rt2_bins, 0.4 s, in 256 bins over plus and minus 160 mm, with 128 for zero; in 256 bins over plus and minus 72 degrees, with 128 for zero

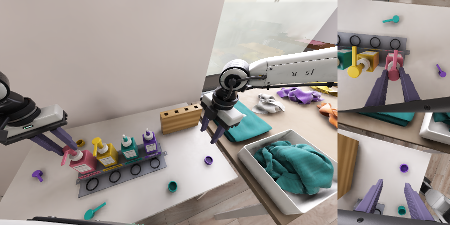R 430 -130 197, 0 0 -100, -86 -50 0, 54. L 308 384 215, 0 0 -100, -61 79 0, 28. Base. Camera 151 8 587, 71 7 -70, 10 -100 0

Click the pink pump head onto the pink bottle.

0 128 128 128 128 128 128 147 128 128 128 128 128 128 163 128 128 128
